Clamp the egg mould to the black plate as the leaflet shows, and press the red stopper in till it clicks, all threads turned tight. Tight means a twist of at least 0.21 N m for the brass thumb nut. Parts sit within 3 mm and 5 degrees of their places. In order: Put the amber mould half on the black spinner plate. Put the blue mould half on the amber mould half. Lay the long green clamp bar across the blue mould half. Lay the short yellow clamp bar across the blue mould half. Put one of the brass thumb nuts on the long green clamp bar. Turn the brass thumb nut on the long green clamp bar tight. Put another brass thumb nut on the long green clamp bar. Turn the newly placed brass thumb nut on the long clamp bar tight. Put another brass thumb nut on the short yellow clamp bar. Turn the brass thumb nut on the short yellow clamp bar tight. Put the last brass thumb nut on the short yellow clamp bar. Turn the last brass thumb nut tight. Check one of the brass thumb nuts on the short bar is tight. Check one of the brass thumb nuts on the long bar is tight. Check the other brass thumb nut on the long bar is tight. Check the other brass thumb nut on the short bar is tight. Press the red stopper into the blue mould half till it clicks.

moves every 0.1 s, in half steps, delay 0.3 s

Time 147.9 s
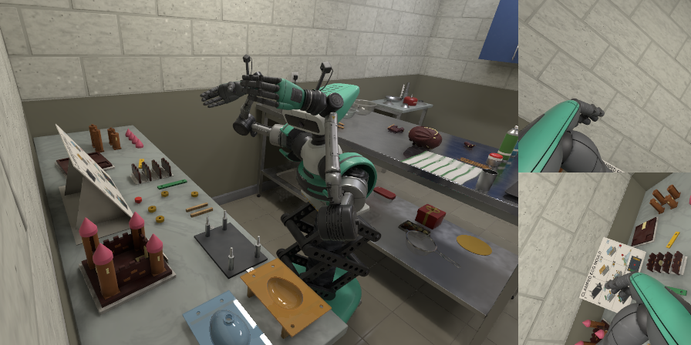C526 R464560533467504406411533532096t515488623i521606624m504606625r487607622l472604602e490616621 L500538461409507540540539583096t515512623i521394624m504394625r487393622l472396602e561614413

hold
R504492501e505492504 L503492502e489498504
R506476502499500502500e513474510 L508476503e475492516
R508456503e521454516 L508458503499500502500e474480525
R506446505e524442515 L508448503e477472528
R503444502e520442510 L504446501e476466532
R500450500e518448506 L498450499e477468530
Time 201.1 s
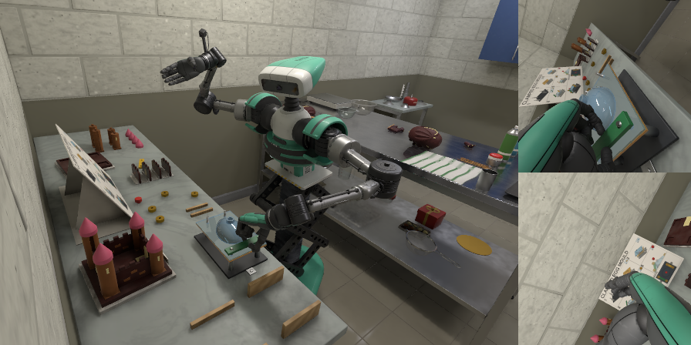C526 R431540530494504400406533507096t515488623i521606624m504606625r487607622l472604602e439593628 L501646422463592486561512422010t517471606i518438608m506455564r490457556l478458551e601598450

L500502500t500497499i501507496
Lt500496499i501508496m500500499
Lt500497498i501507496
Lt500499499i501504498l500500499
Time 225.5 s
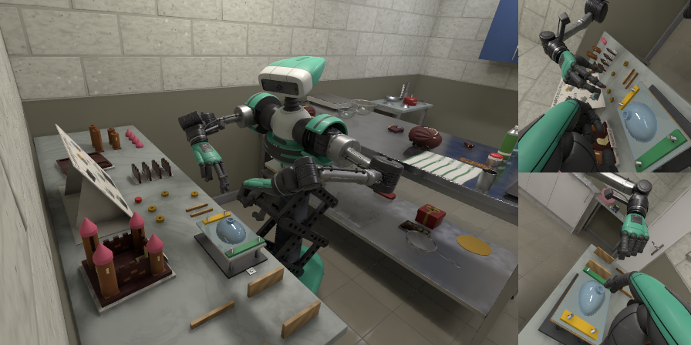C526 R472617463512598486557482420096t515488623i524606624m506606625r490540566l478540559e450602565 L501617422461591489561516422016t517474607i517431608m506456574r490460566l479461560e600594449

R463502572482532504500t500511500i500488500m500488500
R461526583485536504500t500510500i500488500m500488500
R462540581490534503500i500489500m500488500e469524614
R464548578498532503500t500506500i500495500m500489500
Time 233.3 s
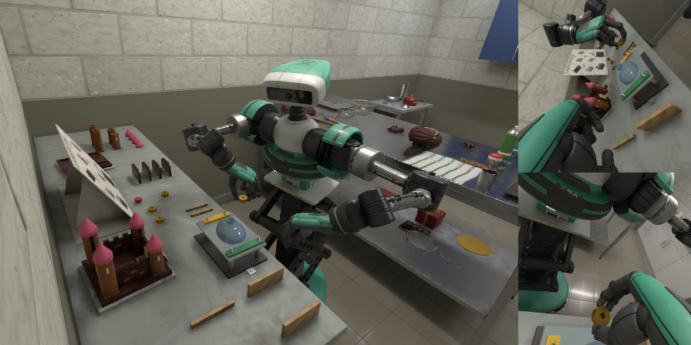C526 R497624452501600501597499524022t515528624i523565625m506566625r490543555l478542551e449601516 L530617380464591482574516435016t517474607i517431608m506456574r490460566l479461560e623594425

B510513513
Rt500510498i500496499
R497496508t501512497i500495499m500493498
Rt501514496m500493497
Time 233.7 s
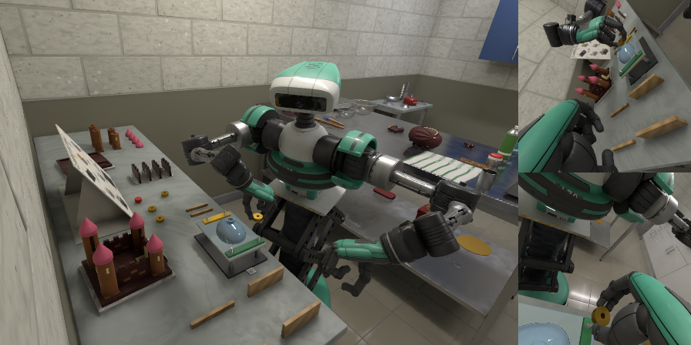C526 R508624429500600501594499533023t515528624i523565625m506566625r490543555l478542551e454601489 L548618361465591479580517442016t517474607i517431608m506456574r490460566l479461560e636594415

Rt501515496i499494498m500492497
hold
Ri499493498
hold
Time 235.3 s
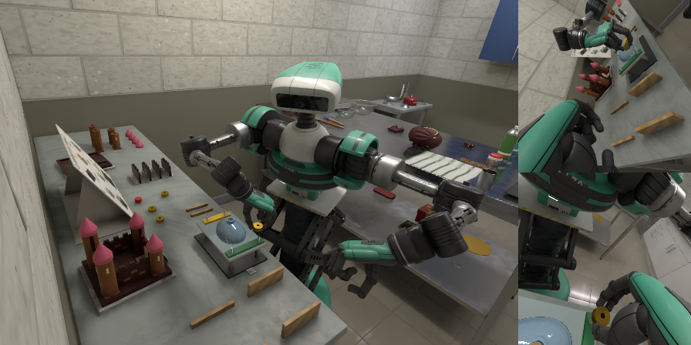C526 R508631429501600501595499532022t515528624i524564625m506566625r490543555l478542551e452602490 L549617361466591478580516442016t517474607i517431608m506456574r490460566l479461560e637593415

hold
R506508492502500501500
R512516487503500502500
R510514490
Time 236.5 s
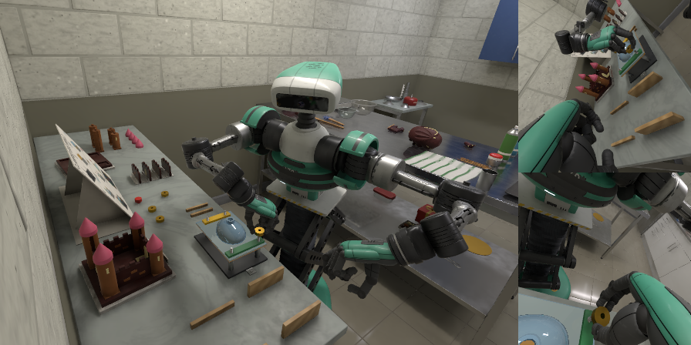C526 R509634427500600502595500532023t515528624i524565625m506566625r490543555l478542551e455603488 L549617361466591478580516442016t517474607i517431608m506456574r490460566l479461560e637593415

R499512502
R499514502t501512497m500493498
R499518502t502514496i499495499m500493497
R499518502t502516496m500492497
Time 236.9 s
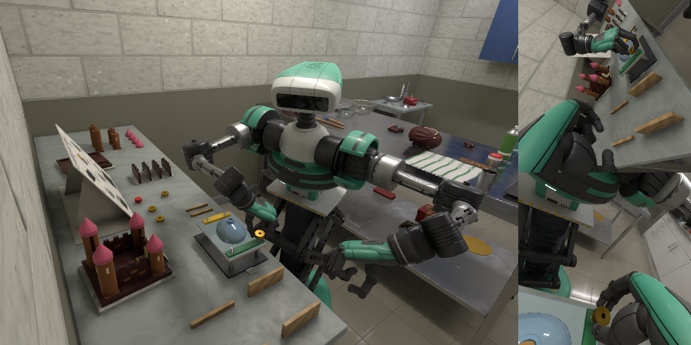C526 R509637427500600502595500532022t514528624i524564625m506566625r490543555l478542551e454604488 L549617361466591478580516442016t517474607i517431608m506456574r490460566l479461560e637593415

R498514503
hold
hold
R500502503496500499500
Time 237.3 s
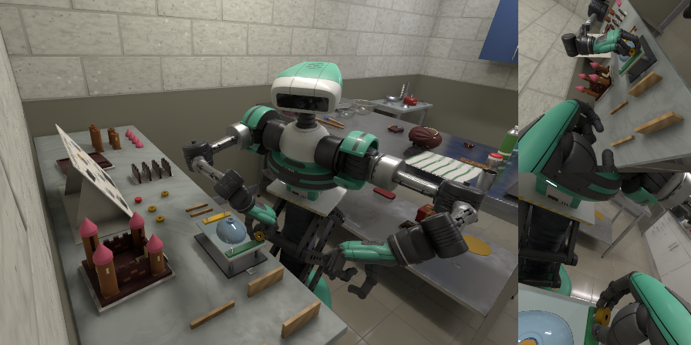C526 R509639427500600502595500532021t515528624i523562625m506566624r490543555l478542551e454605488 L549617360466591478580516442016t517474607i517431608m506456574r490460566l479461560e637593415

R500500503488500499500
R501500506482500497500
R501500506478500496500
R500500507476500495500e472506531
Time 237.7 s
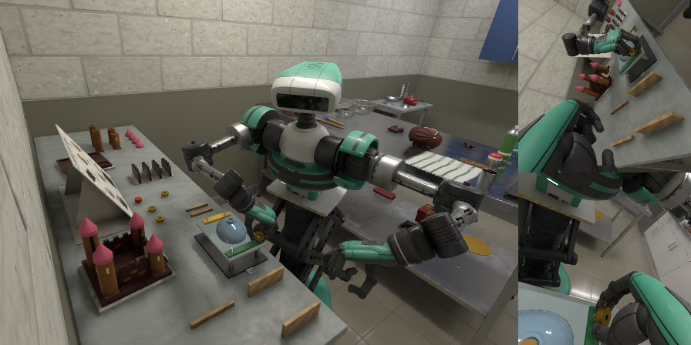C526 R509639427500600499595500532021t515528624i523562625m506566624r490543555l478542551e454606489 L549617360466591478580516442016t517474607i517431608m506456574r490460566l479461560e637593415

R500500507475500494500
R501500508474500495500
R502500507472500494500
R501500506472500494500
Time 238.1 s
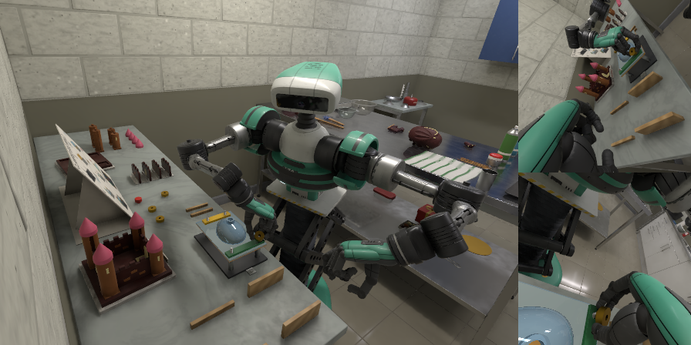C526 R509639427502598482595503531021t515528624i523562625m506566624r490543555l478542551e449607494 L549617361466591478580516442016t517474607i517431608m506456574r490460566l479461560e637594414

R500500507474500495500
R501500506475500496500
R501502506476500495500t499511497i500500499m500494499
R501500506481500496500
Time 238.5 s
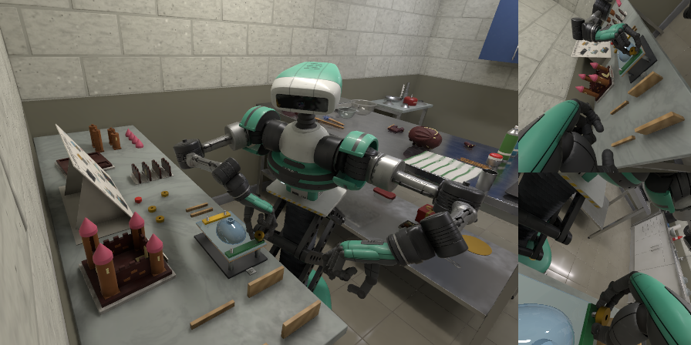C526 R509639428505592462595507530021t516528624i523562625m506566624r490543555l478542551e444610503 L549617361466591478580516442016t517474607i517431608m506456574r490460566l479461560e637594414

R502500504485500496500m500494498
R503500502488500499500t500512497i500498500m500493497
R502500501494500498500t500514496i499497500m500492497
R502500501t500515496
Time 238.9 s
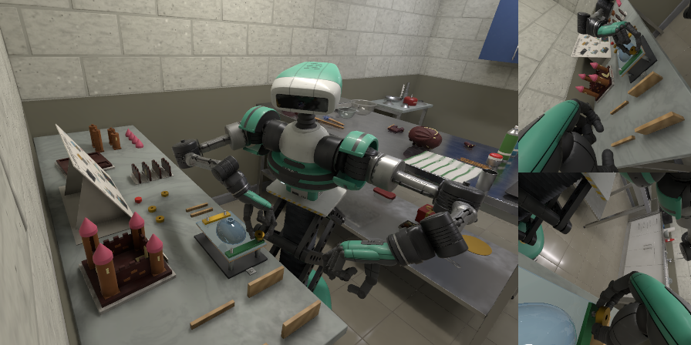C526 R509639428507585448595509528022t515528624i523563624m506566625r490543555l478542551e440614510 L549617361466591478580516442016t517474607i517431608m506456574r490460566l479461560e637594414

R502500501500500500500t500515495m500492497
hold
R503500500500500500500
Rt500512497m500494498
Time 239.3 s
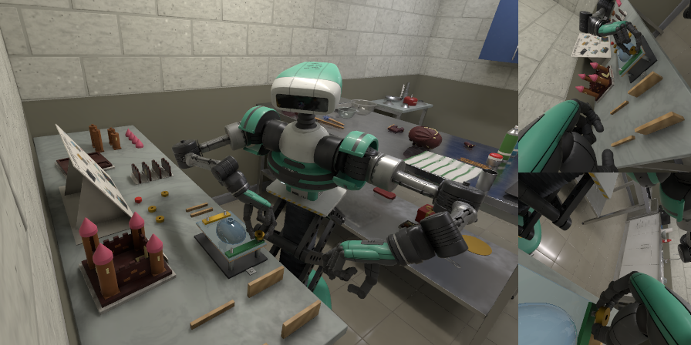C526 R509639428508583444595510528021t515528624i523563625m506566625r490543555l478542551e440615513 L549617361466591478580516442016t517474607i517431608m506456574r490460566l479461560e637594414

Rt500504500i500499500m500498500
Rt500499500i500501500m500501500
Rt500499500i500502500m500501500
R500500500t500499500i500503500m500502500
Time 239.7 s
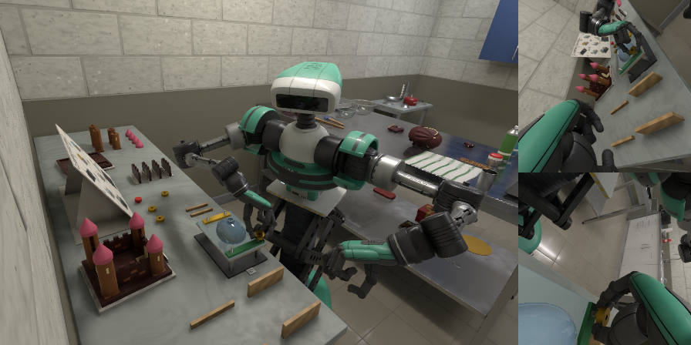C526 R509640428508583444596510528021t515528624i523563625m507566625r490543555l478542551e440615513 L549617361466591478580516442016t517474607i517431608m506456574r490460566l479461560e637594414

Rt500499500i500503500m500503500
Rt500495500i500507500m500506500r500499501l500499501
Rt500493500i500509501m500507500r500499502
Rm500505500r500499505l500499504
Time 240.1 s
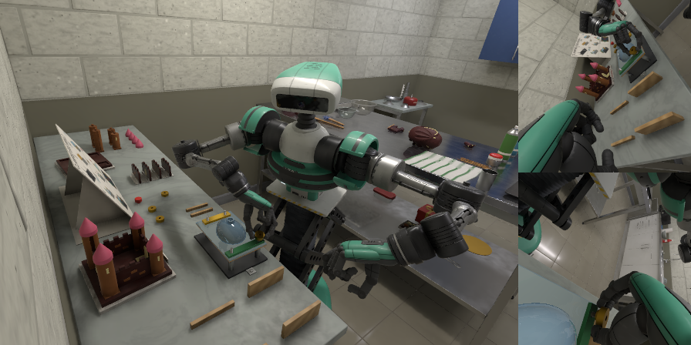C526 R509640428508583444595510528026t515525625i523565625m507568625r490543555l478542551e440615512 L549617361466591478580516442016t517474607i517431608m506456574r490460566l479461560e637594414

Rt500497500r500497505l501499503
Rr500498506l501499506
Rr500499505
Ri501501500l500499504
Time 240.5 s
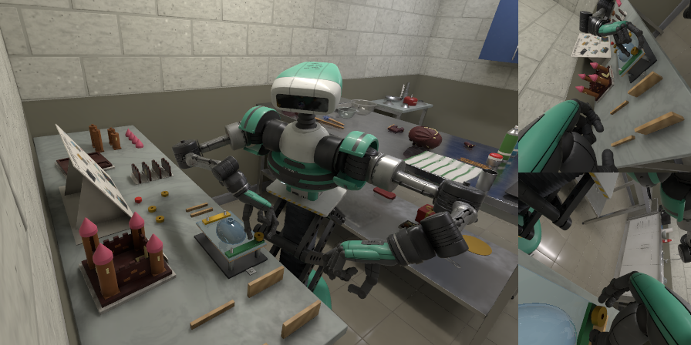C526 R509640428508583444595510528041t515519625i523574626m507575625r490542559l478540553e440615513 L549617361466591478580516442016t517474607i517431608m506456574r490460566l479461560e637594414

Rr500500502l500500502
Rr500500502
Rr500500501
hold
hold
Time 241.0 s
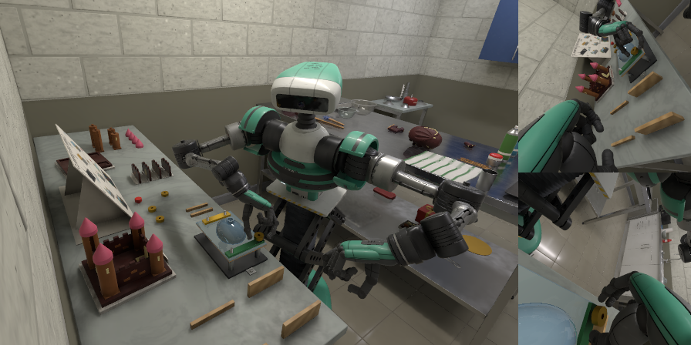C526 R509640428508583444595510528042t515518625i524575626m507575625r490540566l478539559e440615513 L549617361466591478580516442016t517474607i517431608m506456574r490460566l479461560e637594414

R500498497522500504500
R498496493544500508500
R497494490563498512500e542454414
R497494490572492514500
R499494492555464516500
R501498496533434512500e577464417
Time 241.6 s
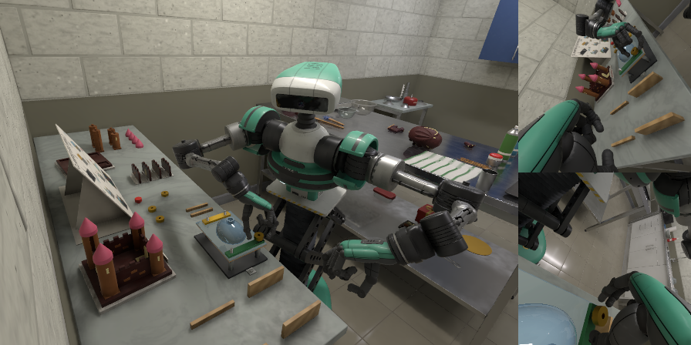C526 R509640428506591458595507530042t515518625i524575626m507575625r490540566l478539559e442612506 L549617361466591478580516442016t517474607i517431608m506456574r490460566l479461560e637594414

R500498497515418506500e568440436
R498498499505412504500e560426453
R498498499499412502500e560432460
R500500500500412500500e557456467
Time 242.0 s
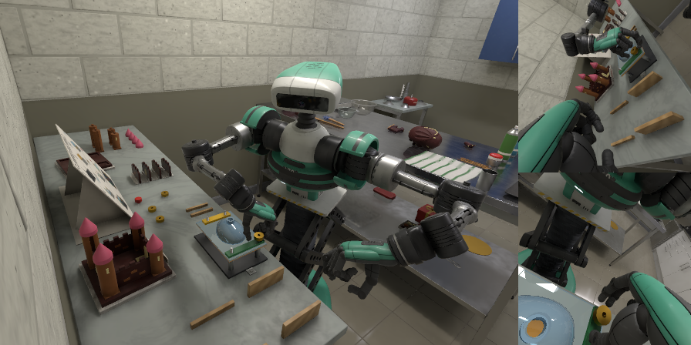C526 R508639428501600498583500555042t515518625i524575626m507575625r490540566l478539559e457603486 L549617360466591478580516443016t517474607i517431608m506456574r490460566l479461560e637593415

R500500500502412501500e556454475
R500500500502420501500e550444483
R500498500500450500500
hold
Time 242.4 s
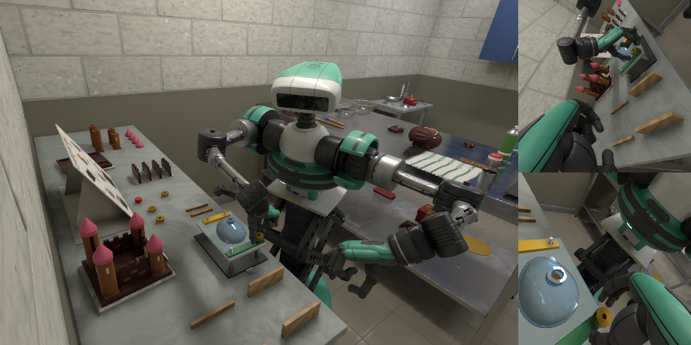C526 R508639428500600500532500595042t515518625i524575626m507575625r490540566l478539559e469590477 L549617361466591478580516442016t517474607i517431608m506456574r490460566l479461560e637594415

hold
hold
R501500498500504500500t500503500i500496500m500497500
R503498500500506500500t500509500i500490500m500492500
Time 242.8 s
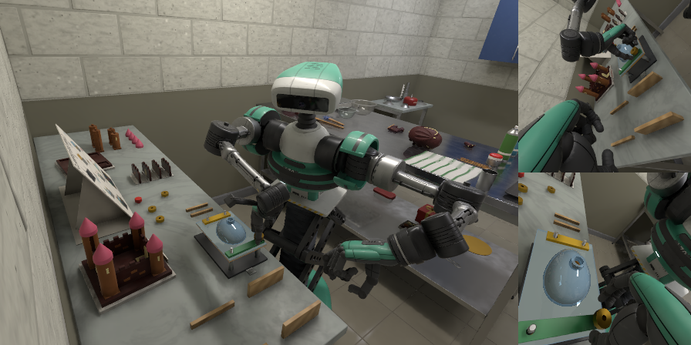C526 R508639428500600500493500600042t515518625i524575626m507575625r490540566l478539559e476583474 L550617361466591478580516442016t517474607i517431608m506456574r490460566l479461560e637594414

R503498500500506500500t500513500i500486500m500488500
R501500498500508500500t500512500i500487500m500488500
R501500498500514500500t500507500m500496500
R501500498500526500500t501504498i499498498m499497498
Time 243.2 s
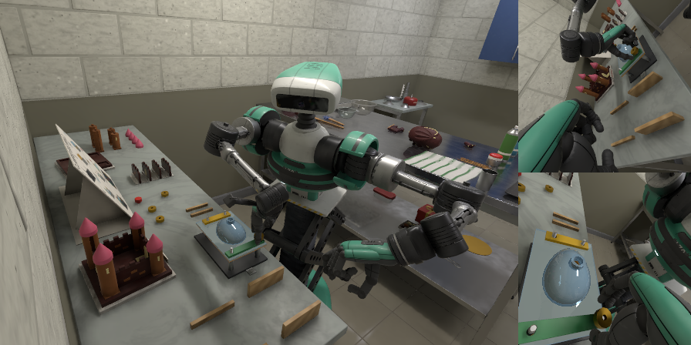C526 R509639428500600500496500600035t515521625i524571626m507572625r490540566l478539559e476583474 L549617361466591478580516442016t517474607i517431608m506456574r490460566l479461560e637594414

R502502497497556500500t501511496i498496497m499494496r500500498l501500498
R504502498497588500500t502517494i498492496m499490495r500500497e447530520
R503500500498602499500t501515495i498490497m499489496r500500497l501500497
R501500498498606499500t500514496i498489497r500500497e424510548
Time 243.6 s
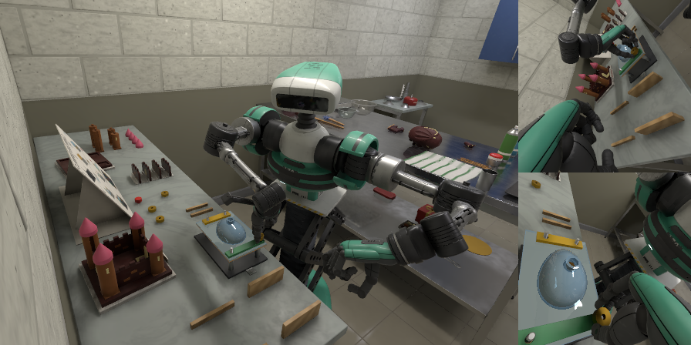C526 R509639428500600500507500600022t515528625i525562626m507568626r490540566l478539559e475584475 L549617361466591478580516442016t517474607i517431608m506456574r490460566l479461560e637594414

R502500497498606499500r500500497l500500498
R502500497498606499500r500500497l500500498e423494567
R500500497498606499500r500500497l500500498
R500502497497606500500e437478575
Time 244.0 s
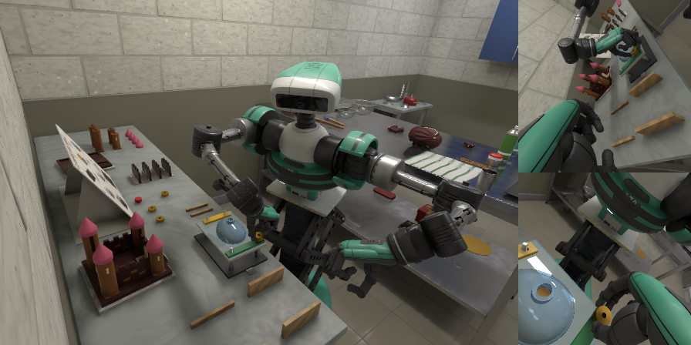C526 R509639428499600500570500571020t516530624i525564626m506568625r490540563l479540556e462588482 L549617361466591478580516442016t517474607i517431608m506456574r490460566l479461560e637594415

R498502496497608500500t498514496r500501497l500501498e448462576
R497502498497606500500e466444569
R495502496497598500500
R495502496497590500500i498491497r500501499l500501498e507414540
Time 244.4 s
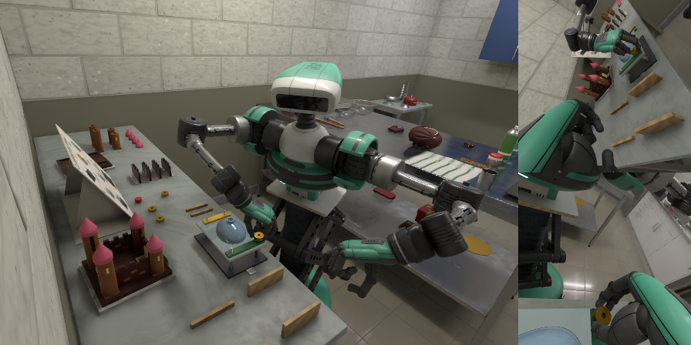C526 R509639428499600501600501502020t517529624i525563626m506567625r490540559l479540554e447586496 L549617361466591478580516442016t517474607i517431608m506456574r490460566l479461560e637594415

R492502497497582500500
R491502498497572500500
R491502498499566502500t498515495r499501499e568392506
R488502499499566502500e578402499
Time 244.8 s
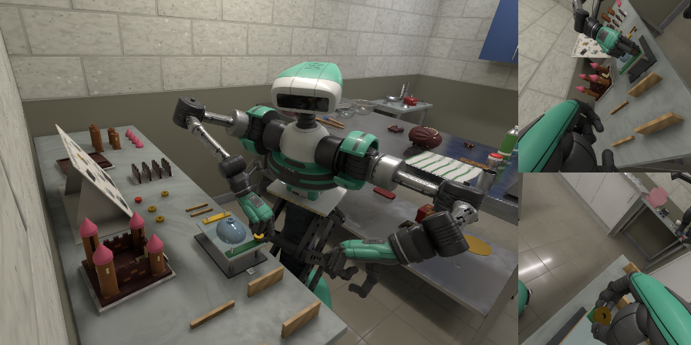C526 R510639428500600501576501435020t516529624i525563625m506567625r490541557l478541552e444571508 L550617361466591478580516443016t517474607i517431608m506456574r490460566l479461560e637594414

R488502499499566502500e550448493
R490502500499568502500t497514496m500490497r500501500e518494486
R488502499500570503500e520500477
R490502500499584504500e532500461
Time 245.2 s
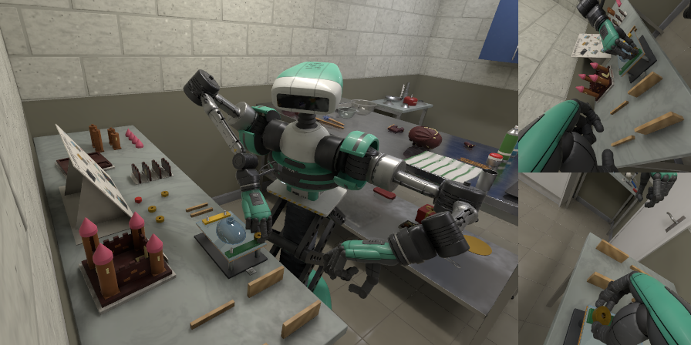C526 R511639428501600500535500406021t516530624i525563625m506567625r490542556l478541551e456550510 L550617361465591478580517442016t517474607i517431608m506456574r490460566l479461560e637593415

R490502500499598504500e527520443
R490502500498606503500e541522436
R492500501499606502500e565510436
R492500501500606503500t496516495m500492497
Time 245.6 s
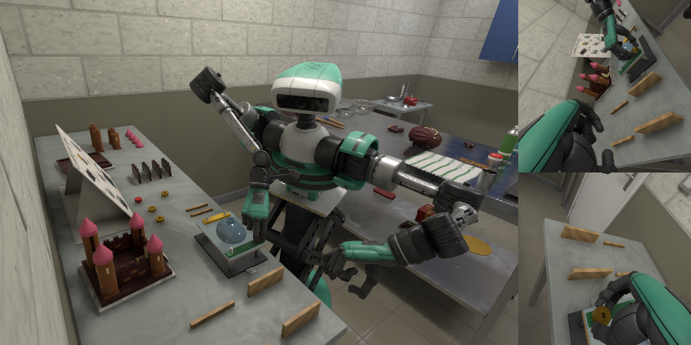C526 R511639428501600500482500402021t517529624i525563625m507567625r490543556l478541551e462549504 L550617360466591478580516442016t517474607i517431608m506456574r490460566l479461560e637594414

R493500502500606503500e543550432
R496500502500606503500e511594428
R498500503500606503500e502616434
R499498504499606502500e506618445 Le497506500
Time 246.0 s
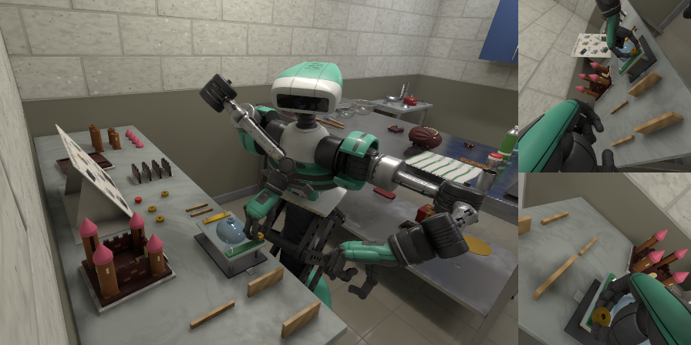C526 R511639427501600499418501443021t516528624i525562625m507566625r490543556l478541551e473552491 L550617360466591478580516442016t517474607i517431608m506456574r490460566l479461560e637594414

R499498504500598503500e520576463
R501498506502562501500t502516495i498494498m499490496
hold
R501498506500504500500
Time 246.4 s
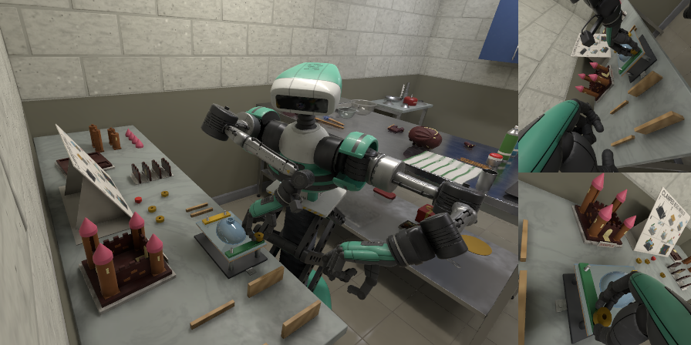C526 R510639427501600499402501518021t512528624i524561625m507567625r490543556l478541551e474574477 L549618360466591478580516442016t517474607i517431608m506456574r490460566l479461560e636595414

hold
Rt501512497i499494498m499493497
R504498505502496501500t500504499i500498499m500498499
R505498504500492500500t500499500i500501500m500501500
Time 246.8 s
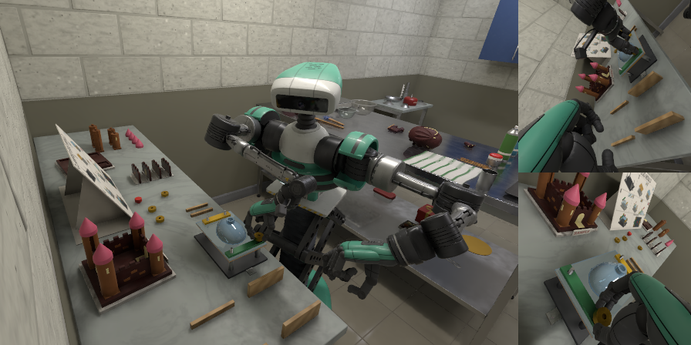C526 R510640427500600500410500544021t513529624i524562625m507567625r490543556l478541551e477578475 L549617360466591478580516442016t517474607i517431608m506456574r490460566l479461560e636595414

R505498504500488500500i500501500m500501500
R505498504500478500500t499498500i499501500m500501500
R503500502502446501500t499497500i499502500m500502500
R502500504503412500500t500494500i499506500m500505500r500499501l500499501e459494522
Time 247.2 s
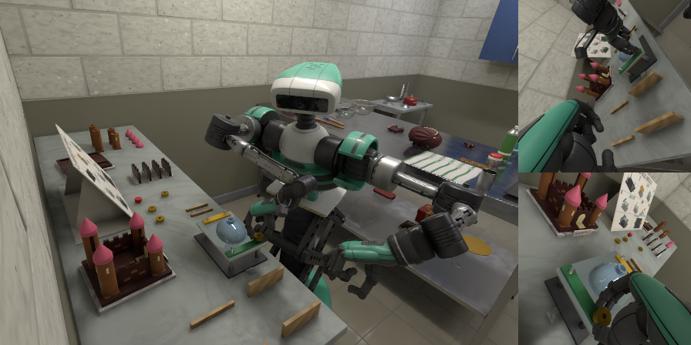C526 R510640427500600500409500542023t514528624i525563625m507568625r490543556l478541551e477578475 L549617360466591478580516442016t517474607i517431608m506456574r490460566l479461560e637595414

R500500503503396500500t501495500i499508499m500505499r500498504e446478535
R499498504500394500500m500502500r500499503l500499504
R499500504500396500500i500502500m500499500r500499507
R499500502501396498500l501499506
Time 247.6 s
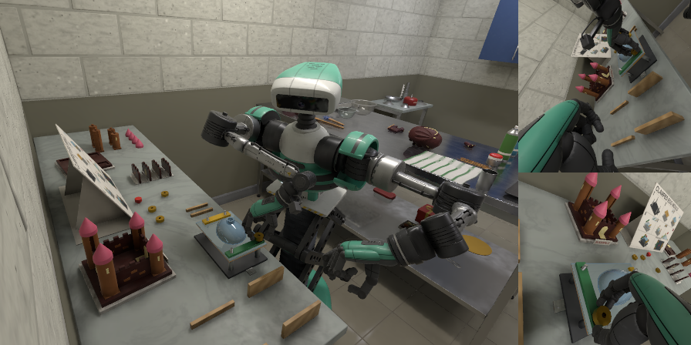C526 R510640427500600500400500505030t513525624i524567626m507571626r490543556l478541551e472576478 L550617360466591478580516442016t517474607i517431608m506456574r490460566l479461560e637594414

R498500503503396500500
R498500503501396498500r500500502l501499504
R498500503501394498500r500500502e431518576
R499500502501396498500
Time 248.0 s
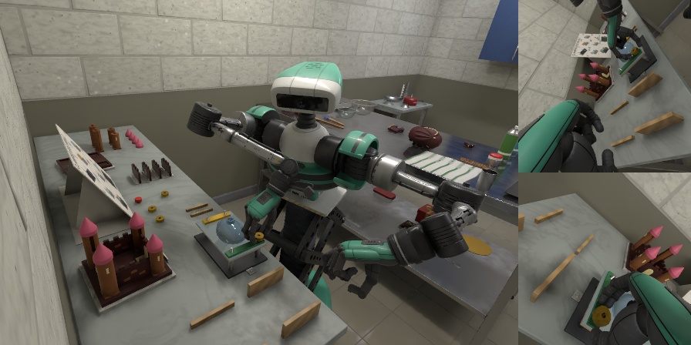C526 R510639427500600500427500432036t514521624i524573625m507573625r490541563l478540555e458572489 L549617361466591478580516442016t517474607i517431608m506456574r490460566l479461560e637594414

R497500500501402498500
R497500498501410498500
R497500498502414497500
R497500498501416496500
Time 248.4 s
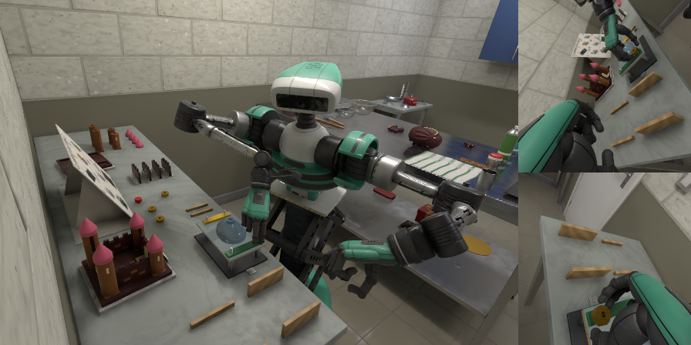C526 R510639428499600500497500400036t514521624i524572625m507573625r490540566l479539559e444576504 L549617361466591478580516442016t517474607i517431608m506456574r490460566l479461560e637594414

R500498497500414497500e493560492
R500498497501408498500
R498500499501402498500
R500498497500396500500
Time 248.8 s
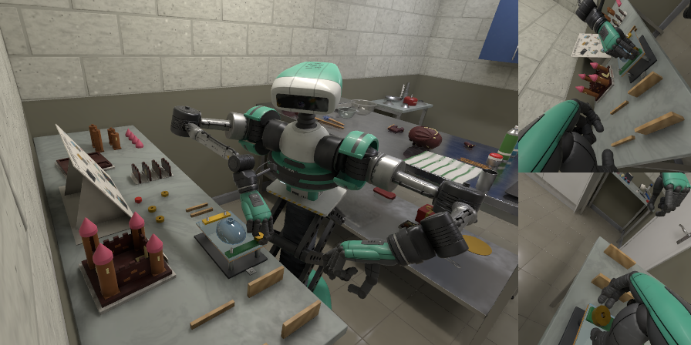C526 R510639428499600500559500419036t514521624i524572625m507573625r490541566l479539559e439583510 L549617361466591478580516442016t517474607i517431608m506456574r490460566l479461560e637594414

R501500498500394500500
R501500498500394500500e560514423
R501500498502394501500e569490424
R498498499502394501500
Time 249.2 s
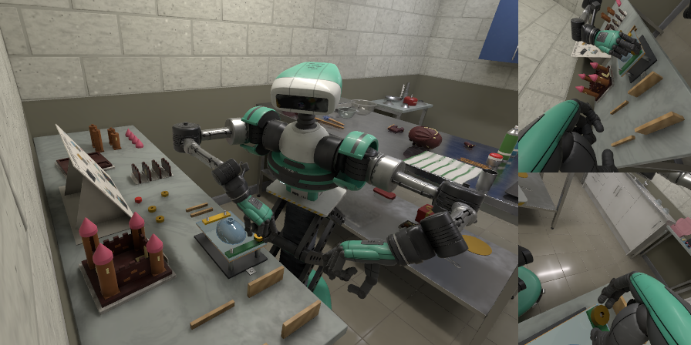C526 R509639427500600500597500477036t514521624i524572625m507573625r490541566l479539559e443596501 L549617361466591478580516442016t517474607i517431608m506456574r490460566l479461560e637594414

R498498499500394503500e581486431
R501500498500394503500e582468444
R501498498500394503500e578462453
R498498499500394503500e574444465
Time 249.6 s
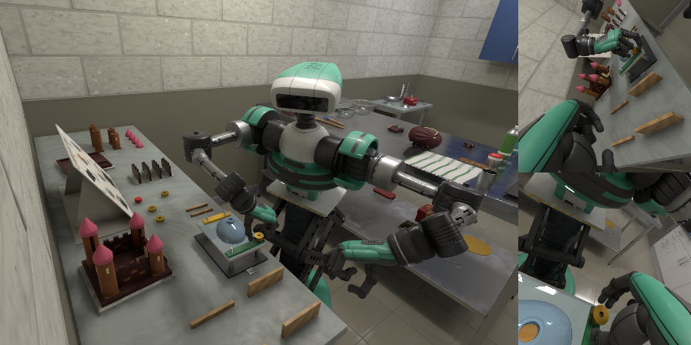C526 R509639427501600500585499553036t514521624i524572625m507573625r490541566l479539559e457597485 L549617361466591478580516442016t517474607i517431608m506456574r490460566l479461560e637594414

R497500500500400503500e564430478
R497496500499438504500
R499500502500478503500
hold
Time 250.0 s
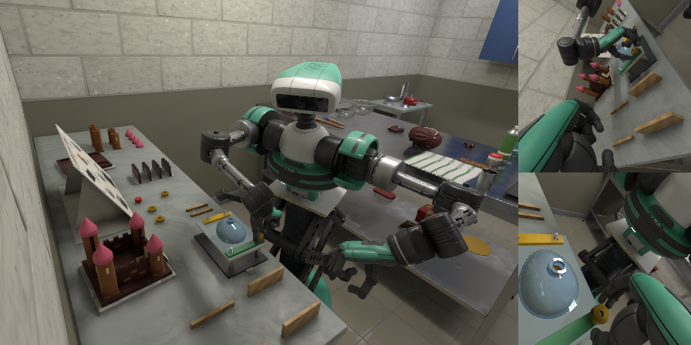C526 R510640427502600500521500598036t514521624i524572625m507573625r490541566l479539559e472589475 L549617361466591478580516442016t517474607i517431608m506456574r490460566l479461560e637594414

hold
R498500499499504502500t501502500i500498500m500497500
R500500500499506502500t501507500i500492500m500492500
R502500501500506500500t501511500i500488500m500488500
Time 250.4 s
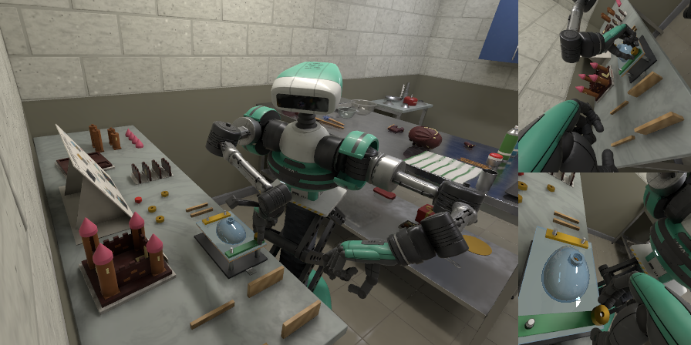C526 R510639427500600500493500600036t514521624i524572625m507573625r490541566l479539559e477583474 L549617361466591478580516442016t517474607i517431608m506456574r490460566l479461560e637594414

R502498501500508500500t500510500i500489500m500501500
R501500498500514500500t500499500i500499499m499498499
R500502497500526500500t501504498i499497498m499495497r500500499l500500499
R500502497498556499500t501510496i498494497m499491497r500500497l500500497
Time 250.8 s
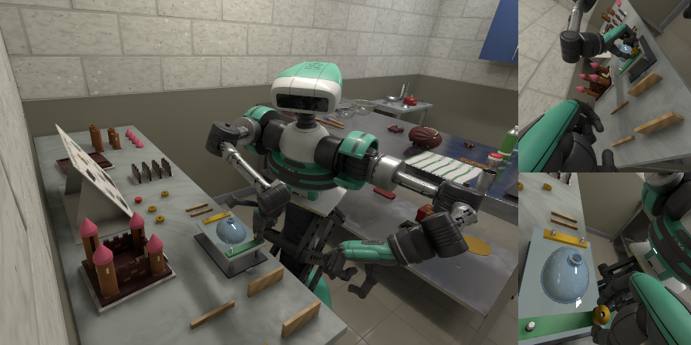C526 R510639427500600500497500600025t515527624i524567626m507568626r490541566l479539559e477584474 L549617361466591478580516442016t517474607i517431608m506456574r490460566l479461560e637594414

R500500500497588500500t501514496i498491498m500490497l501500497e442530524
R500500500497602500500t501512497r500500497
R500500500498606499500i498491498r500500497l501501497
R500500500498606499500e420500557
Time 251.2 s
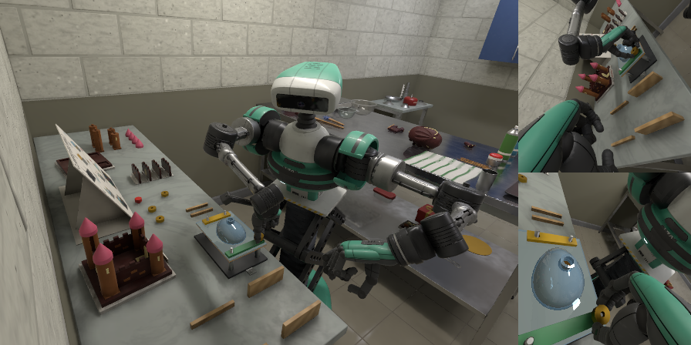C526 R510640427500600500520500598023t515529623i525567625m506568625r490541565l479539558e474585475 L549617361466591478580516442016t517474607i517431608m506456574r490460566l479461560e637594414

R500502500498606499500r500500497l500500498
R500502500498606499500t500513496m500493497r500500497l500500498e428484573
R500502500498606499500
R500502500497606500500i499493498r500501497l500501498e449462574
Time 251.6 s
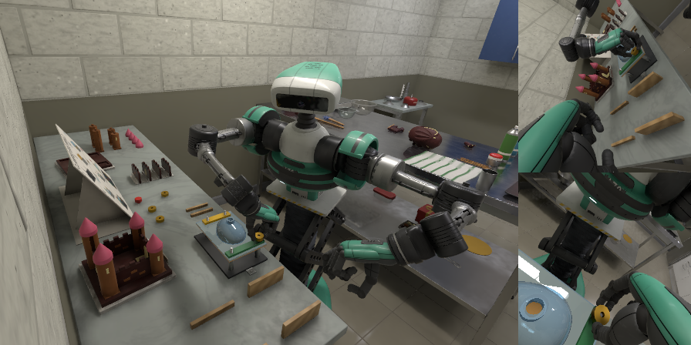C526 R509639427499600500583501556022t516529624i524566626m506566625r490540561l479540555e458589485 L549617361466591478580516442016t517474607i517431608m506456574r490460566l479461560e637594414

R500502500497604500500
R500502500498596499500e484428555
R499502502498588499500
R497502500499580502500m499494498r499501499l500501499
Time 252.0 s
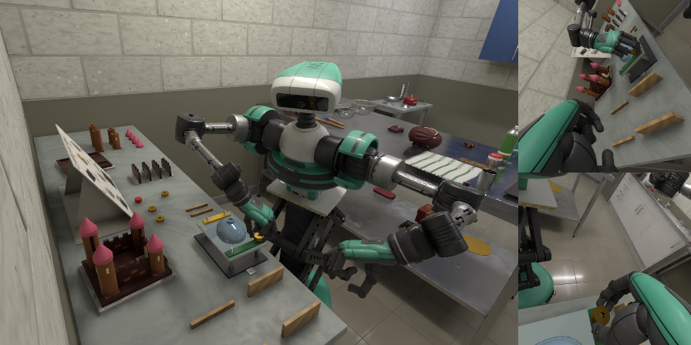C526 R509639428499600500598501481022t515528624i524565625m507566625r490541558l479540552e445583500 L549617361466591478580516442016t517474607i517431608m506456574r490460566l479461560e637594414

R497502500500572500500e549398512
R497502500500566500500
R496502499499564502500e565420496
R497502500499566502500e536466489
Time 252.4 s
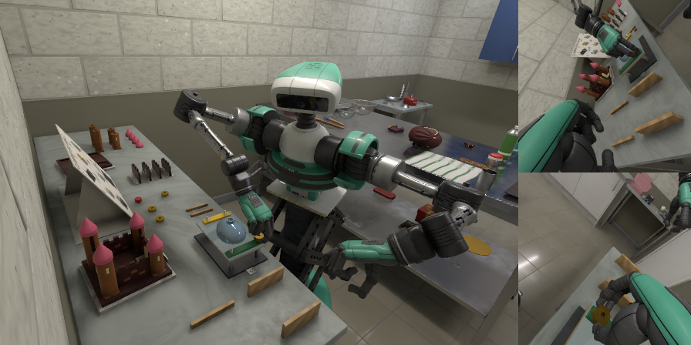C526 R510639428499600500565500424022t515529623i524565625m506566625r490541557l479541551e445566509 L550617361466591478580516442016t517474607i517431608m506456574r490460566l479461560e637594414

R498502499500568500500e506510479
R497502498500574500500e508516469
R497502498499588502500
R500502497500600503500e550504440
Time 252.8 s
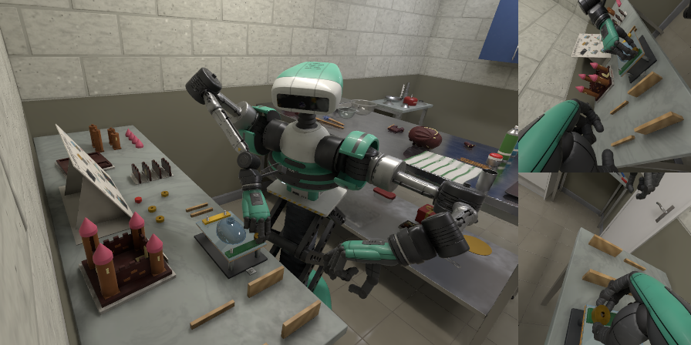C526 R510639428500600500523500403022t515529623i525566625m506567625r490542556l478541551e457550509 L550617361465591478580516442016t517474607i517431608m506456574r490460566l479461560e637594414

R500500497500606503500
R500500497499606502500
R500500497499606502500
R500500497499606502500e540558430
